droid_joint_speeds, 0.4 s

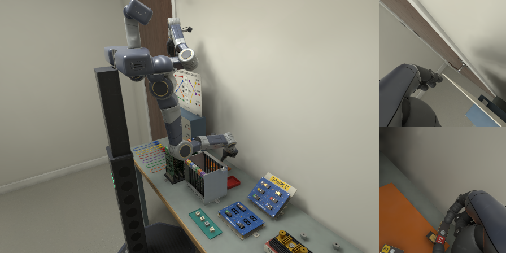R joints 32 14 -42 66 45 -51 -33, 477 -86 78, -15 26 -95, 87 50 0, 19, tips 17 23 107, 17 69 108, 6 45 63, -10 42 57, -22 41 52. L joints -33 103 47 98 -112 -92 -3, 391 382 645, 0 0 -100, -25 -97 0, 96, tips 15 12 123, 21 -106 124, 4 -106 125, -13 -107 122, -28 -104 102. Torso joints 775. Base. Camera -238 -1166 846, 38 84 -39, 90 -43 -5

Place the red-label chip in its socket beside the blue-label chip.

[0.36, -0.31, 0.26, 0.50, -0.48, -0.19, 0.39, 0.95, 0.001, 0.012, -0.002, 0.003, -0.008, -0.004, 0.000, -0.001, -0.003, 0.001, 0.002, -0.002, 0.000, 0.000, 0.000, 0.00, 0.00, 0.00, 0.00, 0.00, 0.00, 0.00, 0.00, 0.000, 0.000, 0.000, 0.000, 0.000, 0.000, 0.000, 0.000, 0.000, 0.000, 0.000, 0.000, 0.000, 0.000, 0.000, 0.000, 0.000, 0.000, 0.000]
